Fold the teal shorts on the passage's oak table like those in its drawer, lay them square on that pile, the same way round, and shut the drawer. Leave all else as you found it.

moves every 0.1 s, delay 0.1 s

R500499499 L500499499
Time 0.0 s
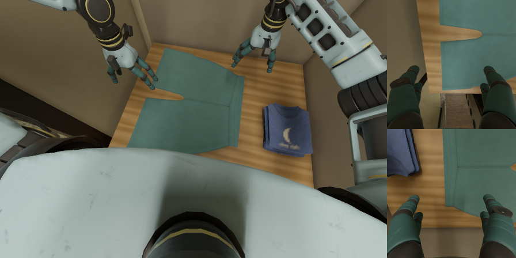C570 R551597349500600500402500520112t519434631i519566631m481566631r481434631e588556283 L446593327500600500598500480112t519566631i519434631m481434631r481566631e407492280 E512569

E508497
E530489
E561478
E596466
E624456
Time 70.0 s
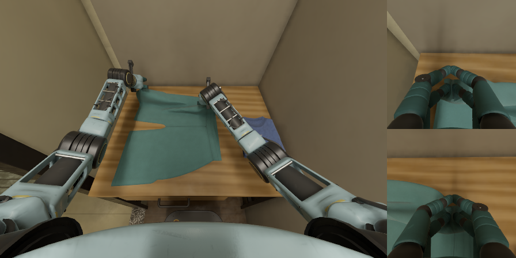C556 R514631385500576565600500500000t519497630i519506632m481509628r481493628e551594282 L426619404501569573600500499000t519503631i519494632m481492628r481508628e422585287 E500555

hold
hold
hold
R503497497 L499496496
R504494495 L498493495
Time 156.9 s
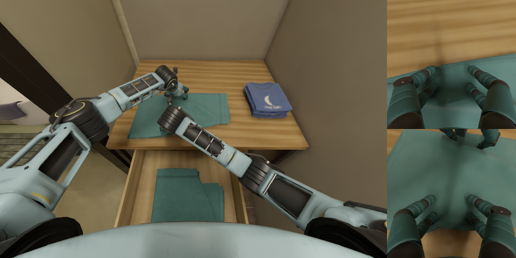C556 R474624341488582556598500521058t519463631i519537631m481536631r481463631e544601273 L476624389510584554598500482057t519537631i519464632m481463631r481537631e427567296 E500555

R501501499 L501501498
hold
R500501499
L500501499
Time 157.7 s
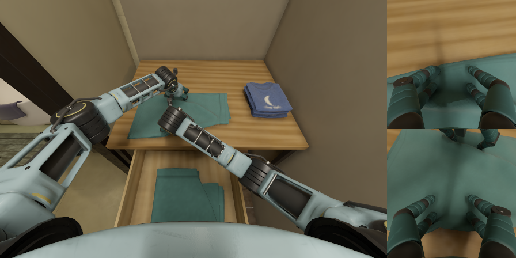C556 R474625341488582556598500521058t519463631i519537631m481537631r481463631e544601273 L476625389510584554598500482057t519537631i519464632m481463631r481537631e428568296 E500555

R501501499
R501502499m500501500
L500501499
hold
R501502499 L500502499
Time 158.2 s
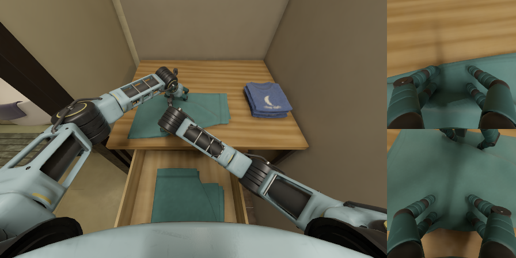C556 R474625341488582556598500521058t519463631i519537631m481537631r481463631e544602273 L476625389510584554598500482057t519537631i519464632m481463631r481537631e428568297 E500555

R501503499
L500502499r500501500
R501504500 L500502499
Rr500499500 L500503499
R500500500500500500500 L500500499
Rm500501501
hold
R501500499m500501501
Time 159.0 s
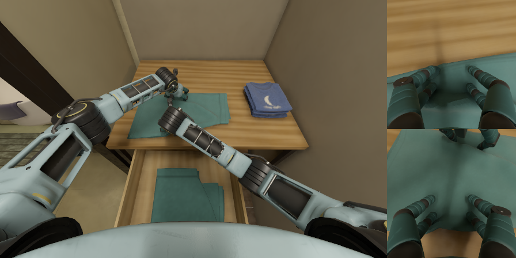C556 R474625341488582556598500521058t519463631i519537631m481537631r481463631e544602273 L476625389510584554598500482057t519537631i519464632m481463631r481537631e428568297 E500555

hold
Rr500499501
Lm500500499
hold
R501502499 L500501499r500502500
R501503499m500502500 L500502499m500499500
Rr500499500
R501504500m500502499 L501503499r500501500
hold
R501504500
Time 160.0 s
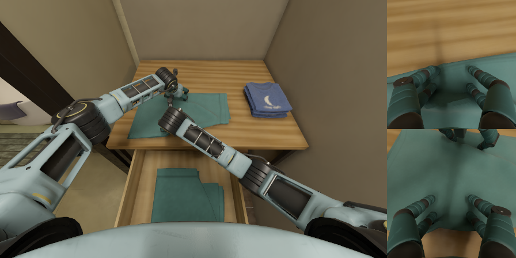C555 R474625341488582557598500521058t519463631i519537631m481537631r481463631e544602273 L476626389510584554598500481057t519537631i519464632m481463630r481537631e428568297 E500555

Rr500499500 L500503499m500500501
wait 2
Rm500501501
Rr500499500
L500504499r500502501
Rt500501500i500499500m500499500r500501500 Lt500499500i500501499m500501500r500500501
Rt500506499i500491499m500491499r500509499 Lt500494500i500509499m500509500r500491500
Rt500504500i500496500m500496500r500504500 Lt500496500i500503500m500505500r500497500
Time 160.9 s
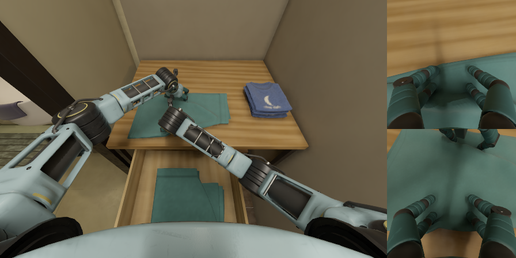C555 R474625341488582557598500521055t519465631i519535631m481536631r481464631e544602273 L476626389510584554598500481054t519535631i519466631m481463631r481536631e428568297 E500555

Rt500511499i500484498m500483498r500517498 Lt500489498i500516497m500517497r500483497
Rt500502501i500499501m500496501r500504501 Lt500498500i500501500m500505500r500496500
Rt500509499i500487498m500486498r500514498 Lt500493499i500512498m500512498r500488498
Rt500500501i500501501m500500501r500500501 Lt500501501i500498501m500499501r500501501
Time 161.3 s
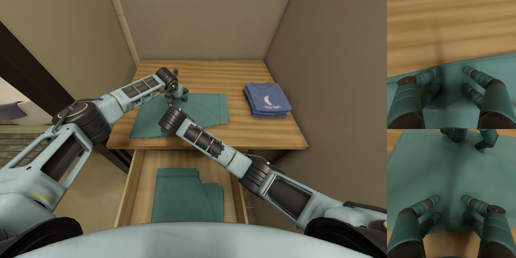C555 R474625341488582556598500521038t519472631i519526631m481531631r481470631e544602273 L476626389510584554598500481038t519528630i519474630m481470630r481529630e428568297 E500555

Rt500499500i500502500m500497500r500501500 Lt500497500i500504500m500505500r500495500
Rt500499501i500502501m500500501 Lt500500501i500497501m500503501r500498501
R500504500i500501501m500496501r500502501 Lt500496499i500506499m500507499r500494499
Rt500503500i500498501m500495501r500504501 Lt500498501i500499501m500504501r500496501
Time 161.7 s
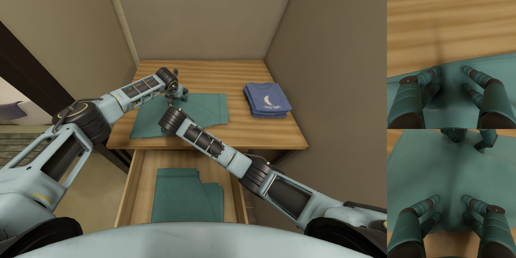C555 R474625341488582556598500521037t519473631i519526631m481530631r481471631e544602273 L476626389510584554598500481034t519526631i519476630m481471631r481528631e428568297 E500555

Ri500498500m500495500 Lt500498500
Rt500504499i500495499m500494499r500505499 Lt500498500i500503500m500504500r500496500
Rt500510497i500485496m500484496r500515496 Lt500489496i500518494m500518495r500482495
Rt500504499i500494499m500493499r500507499 Lt500498500i500501500m500505500r500495500
Rt500512497i500482494m500479494r500520494 Lm500504500
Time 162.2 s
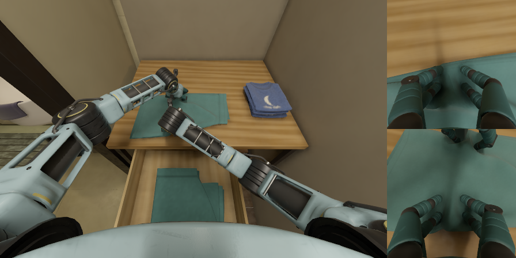C555 R474625341488582556598500521021t519480630i519518630m481525630r481477630e544602273 L477626389510584554598500481018t519519629i519485629m481477630r481522630e428568297 E500555

Rt500500501i500499500m500496500r500503500 Lt500500501i500501501m500503500r500497500
Rt500508498i500488496m500484496r500514496 Lt500500501i500498501m500502501r500499501
Rt500494502i500510503m500502502r500495502 Lt500494498i500510497m500509498r500490497
Rt500495502i500510503m500502502r500494503 Lt500501501i500497501m500501501r500499501
